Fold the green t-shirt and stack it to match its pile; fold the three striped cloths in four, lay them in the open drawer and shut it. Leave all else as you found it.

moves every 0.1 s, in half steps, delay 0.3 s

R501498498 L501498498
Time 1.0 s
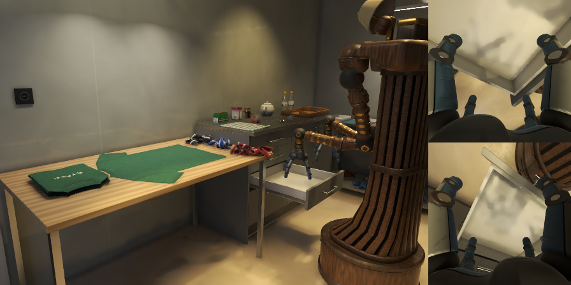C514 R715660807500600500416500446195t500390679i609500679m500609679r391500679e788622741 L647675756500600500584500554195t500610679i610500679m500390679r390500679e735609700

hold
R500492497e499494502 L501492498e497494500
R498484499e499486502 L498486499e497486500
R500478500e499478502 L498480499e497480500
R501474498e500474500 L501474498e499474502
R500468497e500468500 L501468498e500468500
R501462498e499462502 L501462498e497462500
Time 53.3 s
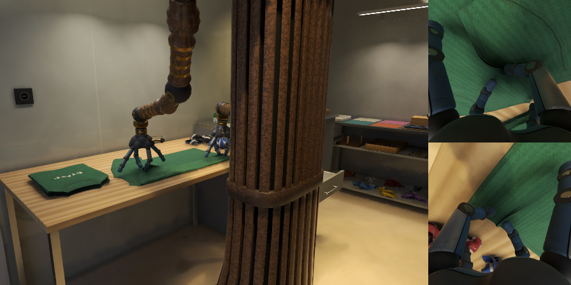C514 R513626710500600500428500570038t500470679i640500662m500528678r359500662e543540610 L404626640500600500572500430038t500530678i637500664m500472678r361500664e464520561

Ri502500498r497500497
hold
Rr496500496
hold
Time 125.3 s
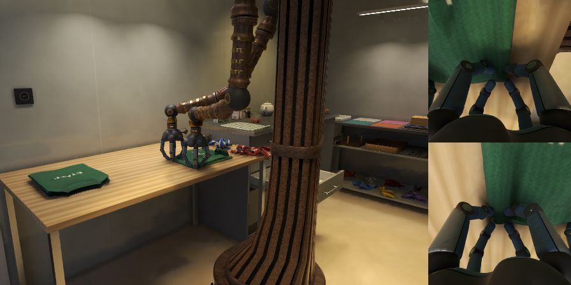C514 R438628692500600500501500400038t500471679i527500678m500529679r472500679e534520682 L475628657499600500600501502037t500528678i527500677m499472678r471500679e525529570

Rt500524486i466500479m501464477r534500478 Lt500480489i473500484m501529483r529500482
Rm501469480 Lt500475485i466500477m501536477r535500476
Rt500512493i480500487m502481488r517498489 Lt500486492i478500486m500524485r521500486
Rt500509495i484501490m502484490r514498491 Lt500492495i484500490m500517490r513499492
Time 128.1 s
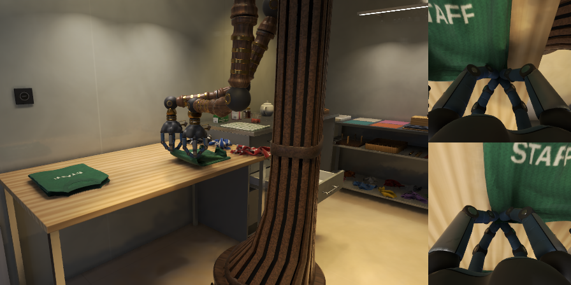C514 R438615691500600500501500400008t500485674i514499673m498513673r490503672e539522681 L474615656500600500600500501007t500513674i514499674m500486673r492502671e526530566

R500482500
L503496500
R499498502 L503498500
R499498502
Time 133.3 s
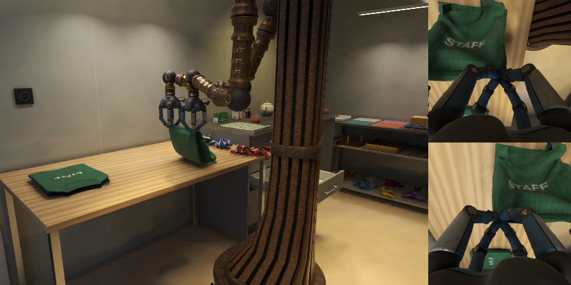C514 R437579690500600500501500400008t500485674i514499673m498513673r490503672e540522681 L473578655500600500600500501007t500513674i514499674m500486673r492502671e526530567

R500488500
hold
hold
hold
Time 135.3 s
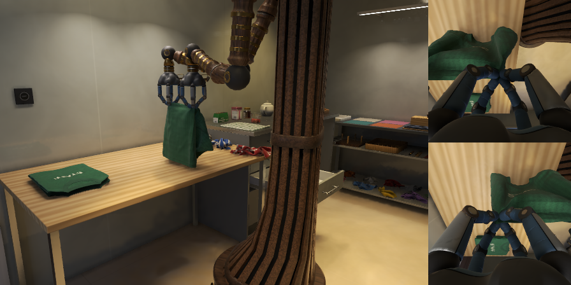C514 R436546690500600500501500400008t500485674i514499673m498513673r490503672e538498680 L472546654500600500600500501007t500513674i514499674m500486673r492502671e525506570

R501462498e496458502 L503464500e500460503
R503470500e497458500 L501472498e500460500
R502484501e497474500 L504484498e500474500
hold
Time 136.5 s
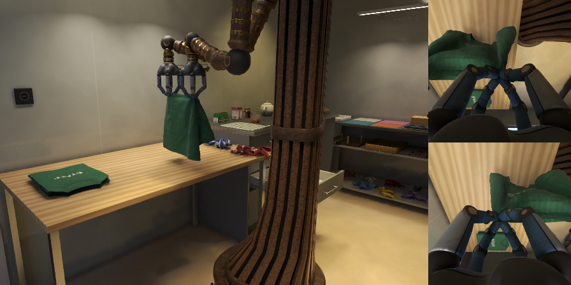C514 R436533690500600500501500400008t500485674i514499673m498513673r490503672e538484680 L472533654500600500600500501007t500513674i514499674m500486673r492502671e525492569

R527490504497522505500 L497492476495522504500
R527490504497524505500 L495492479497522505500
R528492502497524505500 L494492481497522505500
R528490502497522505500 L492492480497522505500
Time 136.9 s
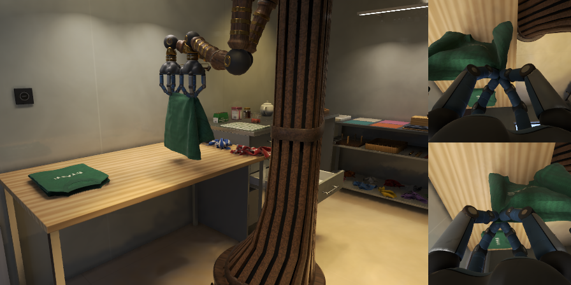C514 R439532690497600498490498401008t500485674i514499673m498513673r490503672e542485680 L471532651498600498599502490007t500513674i514499674m500486673r492502671e525492567

R529492504498522503500 L494492481497522505500
R529492501498522503500 L494492481498522506500
R530492499498522506500 L494494481498522506500
R530490499498524506500 L493492483498522506500
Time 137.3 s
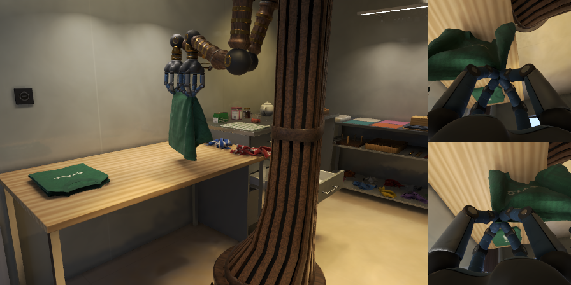C514 R445530691493600496473494404008t500485674i513499673m499513674r490503672e550488679 L469530647494600497596505472007t500513674i514499674m500486673r492502671e525492564

R531490498498524506500 L492492484498522506500
R531492498498522506500 L492492484497522505500
R530492496498522506500 L493492485498522506500
R531492495499524504500 L492492487498522506500
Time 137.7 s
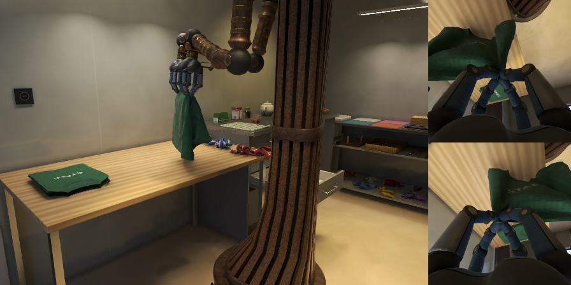C514 R450529691489599496459492409008t500485674i513498673m499513674r490503672e557490678 L467529643490599497590508458007t500513674i514500674m500487673r492502671e525492560

R532492493499524504500 L492492487498522506500
R529492494498522506500t500521486 L492492487500522507500
R530492492498522506500 L491492489500522507500
R531492490501522506500 L490492490501522506500
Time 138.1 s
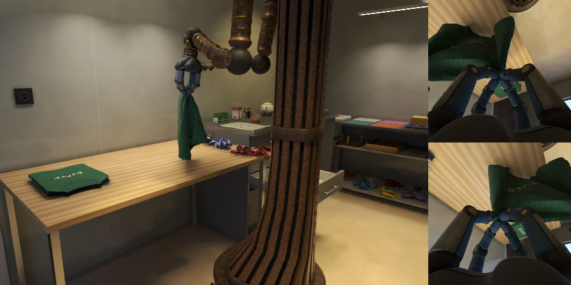C514 R457527690483599498442488419008t500485674i513498673m499513674r490503672e566491676 L465528640484599498580511441007t500513674i514500674m500487673r492502671e525492556

R531492490501522506500 L493494490501522506500
R531494490501522506500 L493494490500522507500
R530492489501522506500 L490492493500522507500
R529492486501522506500 L490492493501522506500
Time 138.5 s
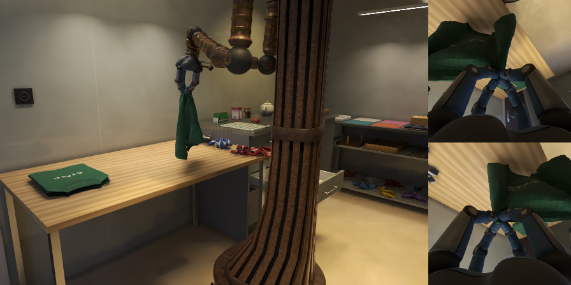C514 R463526688479598501430485431008t500485674i513498673m499513674r490503672e575492674 L462526638480598501568515428007t500513674i514500674m500487673r492502671e524491551

R531494488501522506500 L490492493501522506500
R529492486501522506500 L492492494501522506500
R529492486501522506500 L492492494503522507500
R530494485501522506500 L492492494503522507500e491494474
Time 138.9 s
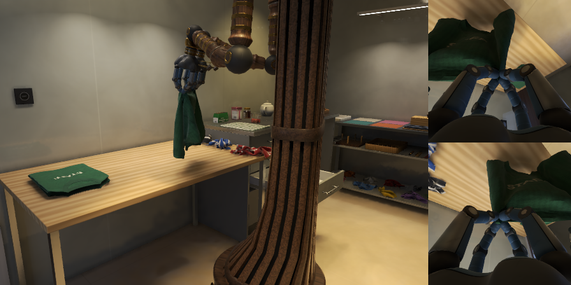C514 R469525686475597505419482444008t500485674i513498673m499513674r490503672e584492673 L459525637475597505554518417007t500513674i514500674m500487673r492502671e524491547

R526492484502520504500 L492492497502520504500e491494479
R517496490503514502500 L497496498500512503500e495498489
L500498500502504501500
R503500500500500500500
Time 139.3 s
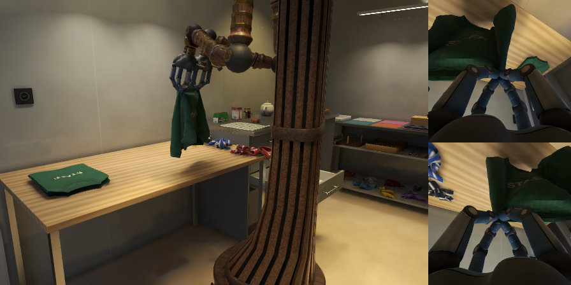C514 R475523683472595510412479458008t500485674i513498673m499513674r491503672e593492671 L457523636472596511538521410007t500513674i514500674m500487673r492502671e523490542

R503498502
hold
hold
hold
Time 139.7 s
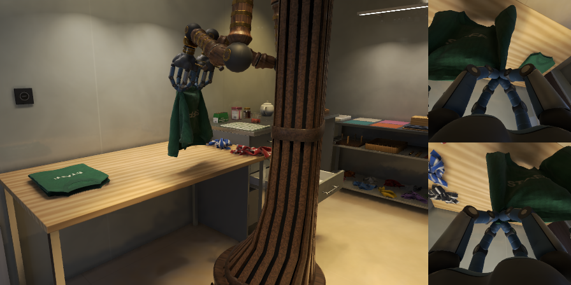C514 R477523682472595513410478463008t500485674i513498673m500513674r491503672e595491671 L456523636472595513532522408007t500513674i514500674m500487673r492502671e522489540

hold
hold
hold
hold
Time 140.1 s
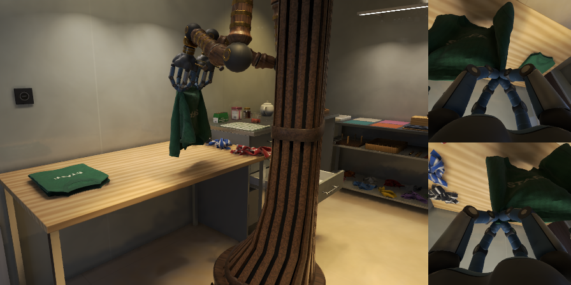C514 R477523682472595513410478463008t500485674i513498673m500513674r491503672e595491671 L456523636472595513532522408007t500513674i514500674m500487673r492502671e522489540

hold
R503498500
hold
hold
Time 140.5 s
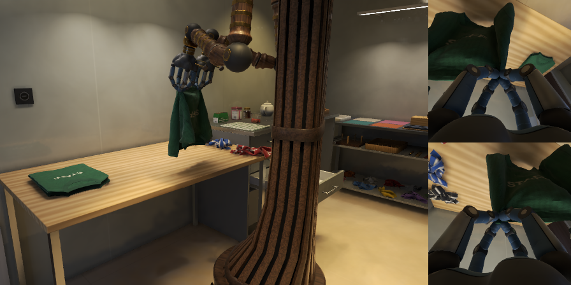C514 R477523682472595513410478463008t500485674i513498673m500513674r491503672e595491671 L456523636472595513533522408007t500513674i514500674m500487673r492502671e522489540

hold
hold
hold
hold
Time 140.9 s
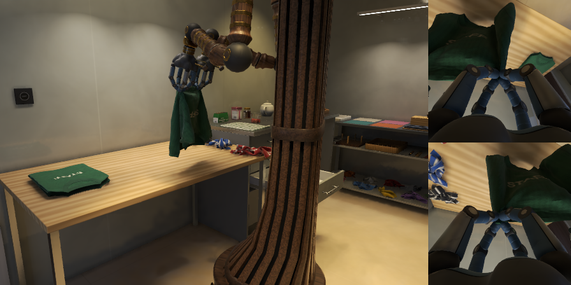C514 R477523682472595513410478463008t500485674i513498673m500513674r491503672e595491671 L456523636472595513533522408007t500513674i514500674m500487673r492502671e522489540

hold
hold
hold
hold
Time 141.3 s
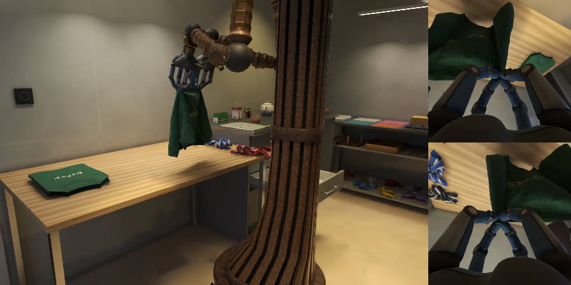C514 R477523682472595513410478463008t500485674i513498673m500513674r491503672e595491671 L456523636472595513533522408007t500513674i514500674m500487673r492502671e522489540

hold
hold
hold
hold
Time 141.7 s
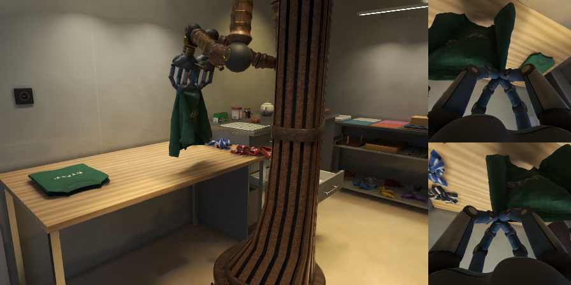C514 R477523682472595513410478463008t500485674i513498673m500513674r491503672e595491671 L456523636472595513533522408007t500513674i514500674m500487673r492502671e522489540

hold
hold
hold
B501503499
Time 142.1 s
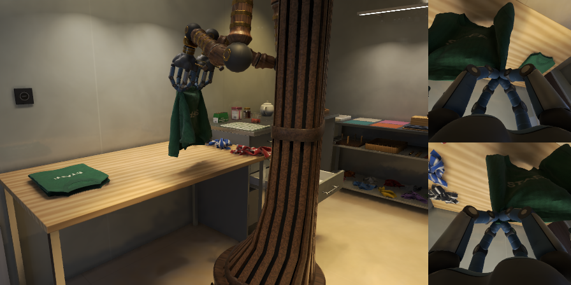C514 R477523682472595513410478463008t500485674i513498673m500513674r491503672e595491671 L456523636472595513533522408007t500513674i514500674m500487673r492502671e522489540

B501507498
B502512497
B503517495
B504523494
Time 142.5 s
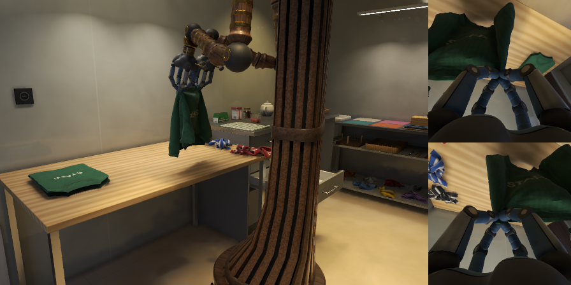C514 R477523682472595513410478463008t500485674i513498673m500513674r491503672e594491671 L456523636472595513533522408007t500513674i514500674m500487673r492502671e522489540

B505527493
B506531491
B506535489
B507539489
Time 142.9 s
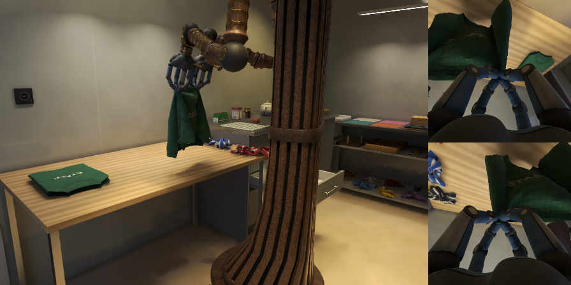C514 R474523679472595513409478464008t500485674i513498673m500513674r491503672e591491664 L453523633472595513531522408007t500513674i514500674m500487673r492502671e517489534

B508543488
B509547487
B509550485
B510552485
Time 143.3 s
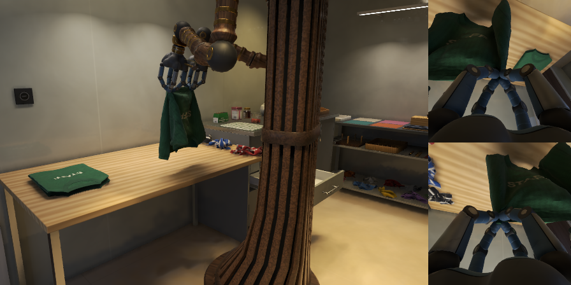C514 R467523668472595514408478467008t500485674i513498673m500513674r491503672e584491651 L444523622473595514528522407007t500513674i514500674m500487673r492502671e505489523

B510555484
B511557484
B511559483
B511561482
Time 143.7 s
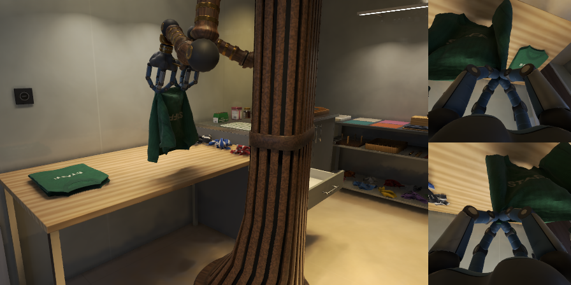C514 R456523654473595515407478471008t500485674i513498673m500513674r491503672e572491632 L431523610474595515524522405007t500513674i514500674m500487673r492502671e489489508

B512562482
B512562482
B512563482
B512563482
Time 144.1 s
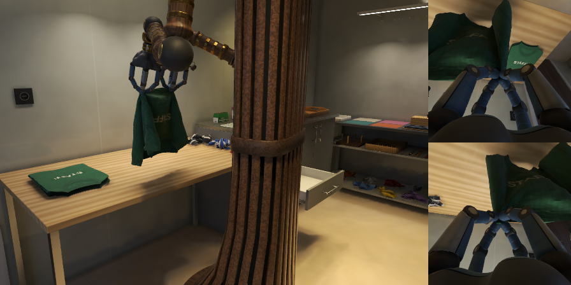C514 R443523638474595517405478476008t500485674i513498673m500513674r491503672e558491610 L416523596474595517519522404007t500513674i514500674m500487673r492502671e468489491

B512562482
B511561483
B511560483
B511558483
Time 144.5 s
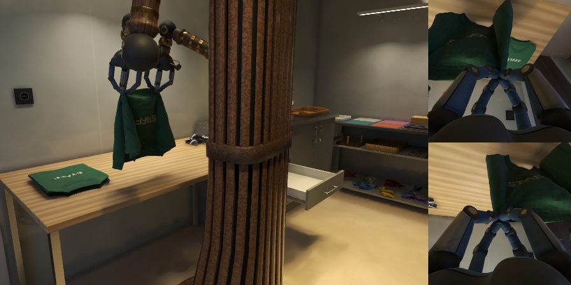C514 R427523622475595518404478482008t500485674i513498673m500513674r491503672e541491588 L398523581476595518514522403007t500513674i514500674m500487673r493502671e444489474

B511556483
B510554484
B509552486
B509548487
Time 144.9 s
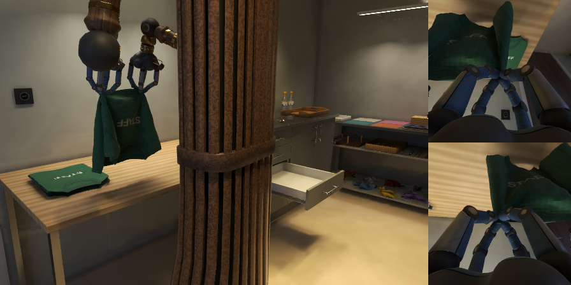C514 R412523608476595520403478487008t500485674i513498673m500513674r491503672e524491567 L381523568477595520508522403007t500513674i514500674m500487673r493502671e421489459

B509545487
B508541488
B507537489
B506533490
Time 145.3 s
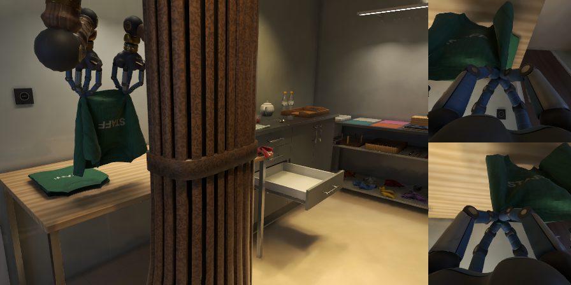C514 R398523596477595521403478491008t500485674i513498673m500513674r491503672e508491551 L365523558478595521504522403007t500513674i514500674m500487673r493502671e400489447

L504498501 B505529492
B504524493
B503519494
B502515496
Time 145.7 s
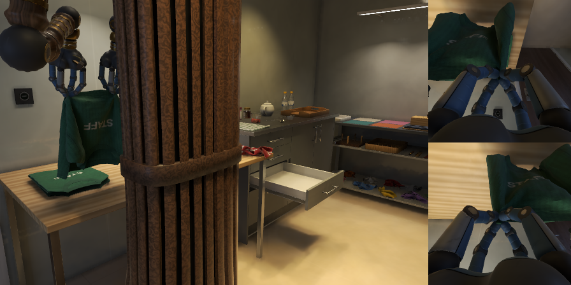C514 R389523589478595522403478495008t500485674i513498673m500513674r491503672e496491539 L354523552478595522501522403007t500513674i514500674m500487673r492502671e384489439

B502510498
B501505499
hold
hold
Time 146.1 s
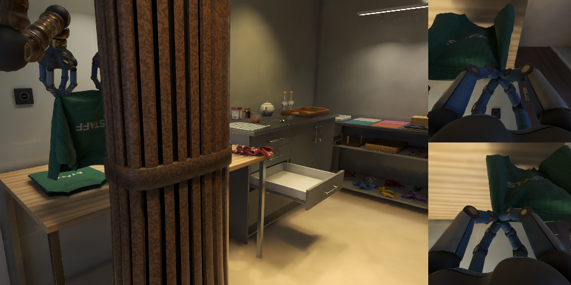C514 R382523583478595522402478497008t500485674i513498673m500513674r491503672e489491532 L347523547479595522499522403007t500513674i514500674m500487673r492502671e376489435

hold
hold
hold
hold
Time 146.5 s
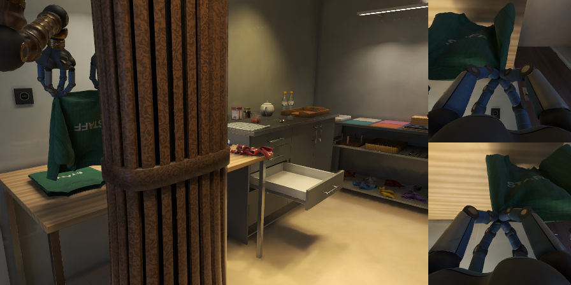C514 R382523583478595522402478497008t500485674i513498673m500513674r491503672e488491532 L346523547479595522498522402007t500513674i514500674m500487673r492502671e375489434

hold
hold
R501500498505500506500 L501500498507500507500
R497502498512500514500 L497502498512500514500
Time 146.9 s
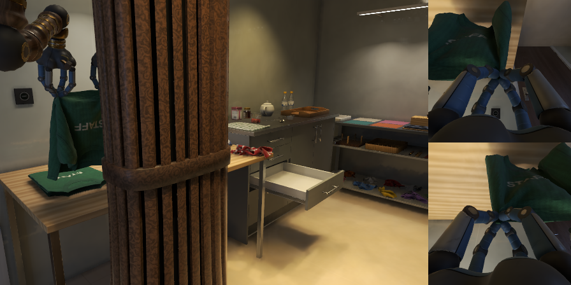C514 R382523583478595522402478497008t500485674i513498673m500513674r491503672e488491532 L346523547479595522498522402007t500513674i514500674m500487673r492502671e375489434

R497502498516500516500 L496502495514500515500
R498502496516500516500m500467474 L495502494516500516500
R495502497516500516500 L493502495516500516500
R494502498516500516500 L495502497516500516500
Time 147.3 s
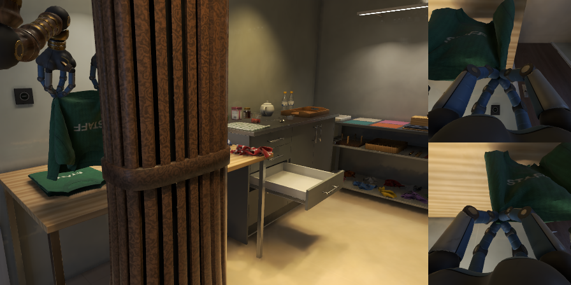C514 R380523583474593526404474496008t500485674i513497673m500513674r491503672e492491530 L345523547474593526497526404007t500513674i514500673m500487673r492502671e373488430

R496504499516500516500 L494504498516500516500
R494502501516500516500 L494504498516502516500
R496502499516500516500 L495504497516502516500
R497504498516500516500 L493502495516500516500
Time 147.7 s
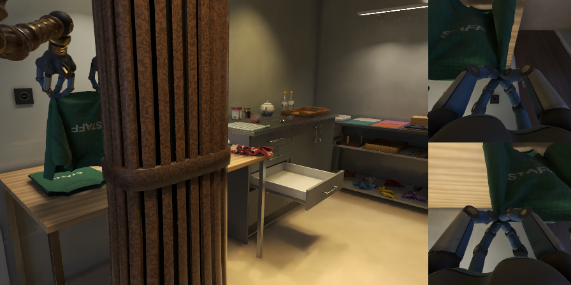C514 R379524583464586536407464492008t500485674i513498673m500513674r491504672e500489526 L343524547463586536494536407007t500513674i514500673m500487673r493502671e370485420

R497504498516500516500 L493502495516500516500e486484468
R496504499516500516500 L495504497516500516500e486484471
R496502499517498517500 L493504495514500515500
R496504499516498516500 L493504495514500515500
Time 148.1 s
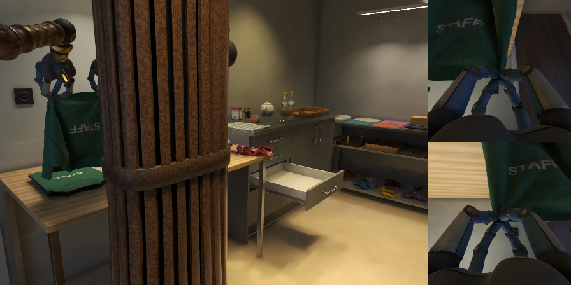C514 R377524583454577545412455488008t500486674i513498673m500514674r491504672e508486524 L341524547454576545489546412007t500513674i514500673m500487673r493502671e367481412

R496504499516500516500 L495504497516500516500
R497504500514500515500 L495504497516500516500
R501500498510500510500
hold
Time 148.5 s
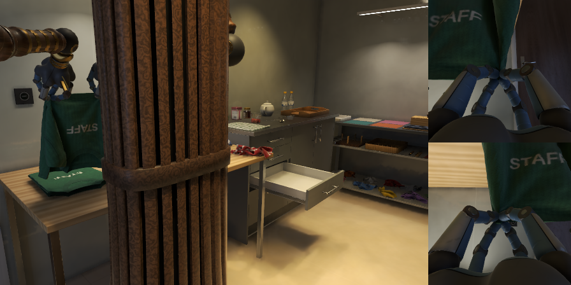C514 R374525584446565553418446481008t500486674i513498673m500514674r491504672e514484521 L339525547446565553484553417007t500513674i514500673m500487673r493502671e366479407

hold
hold
hold
hold
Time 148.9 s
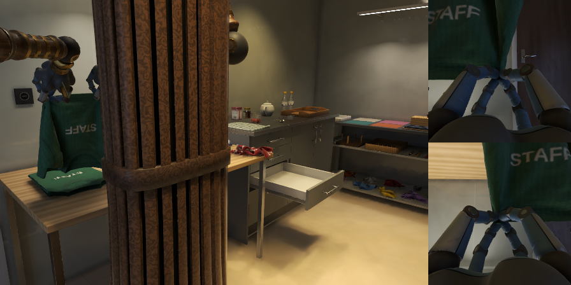C514 R374526584442558557421442478008t500486674i513498673m500514674r491504672e516483519 L338525547441558557480558421007t500513674i514500673m500487673r493502671e366477404

hold
hold
hold
hold
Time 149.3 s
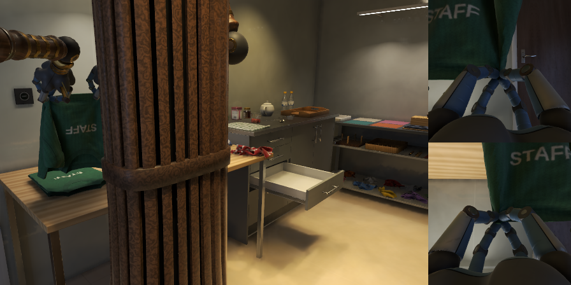C514 R374526584442558557421442478008t500486674i513498673m500514674r491504672e516483519 L338526547442558557480558421007t500513674i514500673m500487673r493502671e366477404

hold
hold
hold
hold
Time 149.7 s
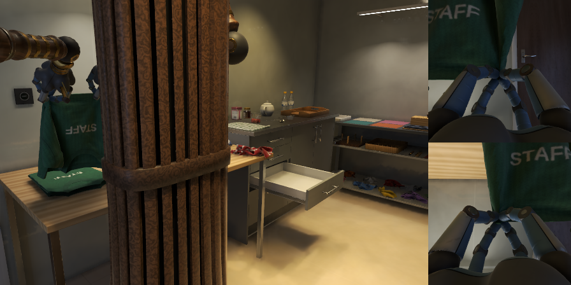C514 R374526584442558557421442478008t500486674i513498673m500514674r491504672e516483519 L338526547442558557480558421007t500513674i514500673m500487673r493502671e366477404

hold
hold
hold
hold
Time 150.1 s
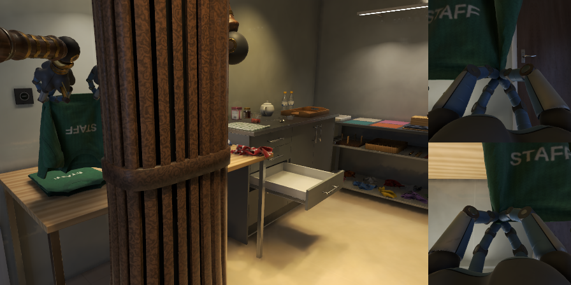C514 R374526584442558557421442478008t500486674i513498673m500514674r491504672e516483519 L338526547442558557480558421007t500513674i514500673m500487673r493502671e366477404

L503498500
Re502508501 Le496506499
Re500514503 Le494512498
R502496501e502518501 Le497516498
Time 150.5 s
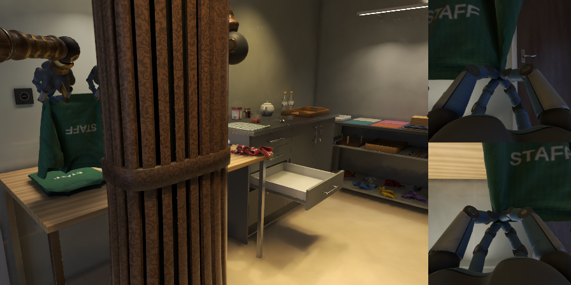C514 R374526584442558557421442478008t500486674i513498673m500514674r491504672e516483519 L338526547442558557480558421007t500513674i514500673m500487673r493502671e366477404

Re500522500 L501496498e500520497
Re502526501 Le500526497
Re502530501 L501496498502500501500e498530499
Re499534502 Le498532499
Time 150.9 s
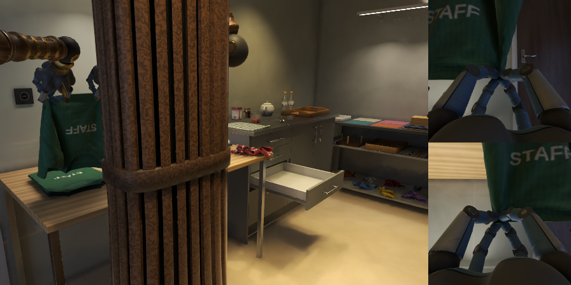C514 R373525584442558557421442478008t500486674i513498673m500514674r491504672e516485520 L338526547442558557480558421007t500513674i514500673m500487673r493502671e365480404

Re499538502 Le497536500
Re498540503 Le499540502
Re496542502 Le500542503
R504496501e496542502 Le499542504
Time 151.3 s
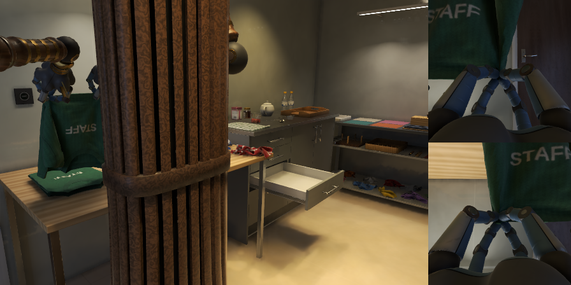C514 R373525584442558557421442478008t500486674i513498673m500514674r491504672e516492520 L338525547442558557480558421007t500513674i514500673m500487673r493502671e365486404

Re495542504 Le501542506
Re492542504 Le503542507
Re490542503 Le501544508
Re490544503 Le501544508
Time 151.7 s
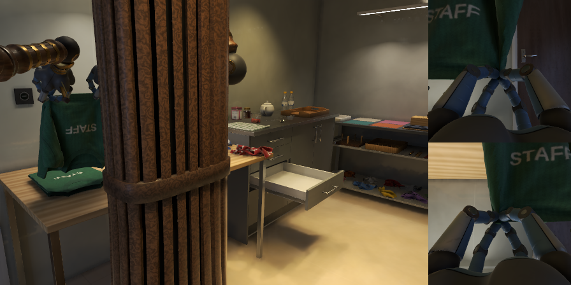C514 R374525584442558557421442478008t500486674i513498673m500514674r491504672e515502521 L338525547442558557480558421007t500513674i514500673m500487673r493502671e365495404

Re489544505 Le501546508
R503500500e488546506 Le502546511
Re487546505 L501500498e502548514
Re484546506 Le502548514
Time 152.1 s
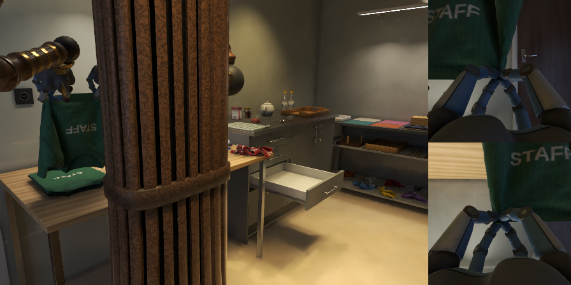C514 R374525584442558557421442478008t500486674i513498673m500514674r491504672e513511522 L338525547442558557480558421007t500513674i514500673m500487673r493502671e365505406

Re487540505 Le502542514
Re488532504 Le504534512
Re489526505 Le503528510
Re492522504 Le501522508
